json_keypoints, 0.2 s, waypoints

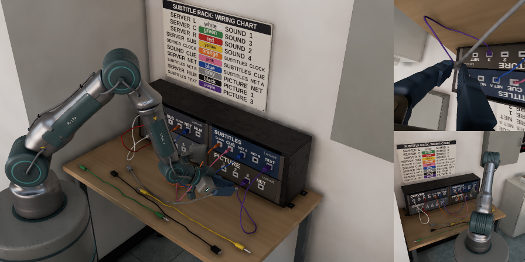R 441 -492 165, 63 -56 -54, 72 69 12, 15. Base. Camera -738 -980 1170, 76 40 -52, 46 -89 -1
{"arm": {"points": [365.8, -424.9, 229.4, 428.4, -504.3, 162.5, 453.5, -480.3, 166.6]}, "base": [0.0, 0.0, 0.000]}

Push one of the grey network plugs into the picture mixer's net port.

{"arm": {"points": [394.7, -453.9, 199.4, 472.6, -518.1, 133.0, 489.2, -495.5, 136.5]}}
